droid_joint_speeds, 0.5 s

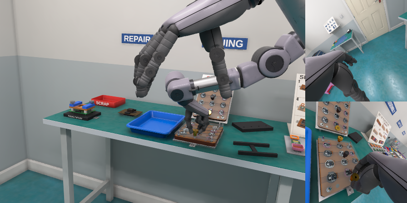R joints 40 1 35 -14 -108 156, 487 -350 58, 1 0 -100, -92 -39 -1, 18, tips 13 31 124, 22 65 125, 5 64 125, -12 43 56, -28 40 51. L joints 33 -2 107 -2 -103 -1, 580 258 347, 0 0 -100, -100 0 0, 96, tips 15 12 123, 26 -105 124, 5 -106 125, -16 -106 122, -40 -102 103. Torso joints 552. Base. Camera 604 624 421, 6 -97 -25, -100 -7 4

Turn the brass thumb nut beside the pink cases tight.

[-0.70, -0.17, 1.02, -0.92, 0.46, -1.76, 0.68, 0.002, -0.019, 0.001, 0.002, 0.015, 0.001, 0.000, 0.014, 0.001, 0.000, -0.002, 0.006, -0.001, -0.001, 0.003, 0.00, 0.00, 0.00, 0.00, 0.00, 0.00, 0.00, 0.000, 0.000, 0.000, 0.000, 0.000, 0.000, 0.000, 0.000, 0.000, 0.000, 0.000, 0.000, 0.000, 0.000, 0.000, 0.000, 0.000, 0.000, 0.000]
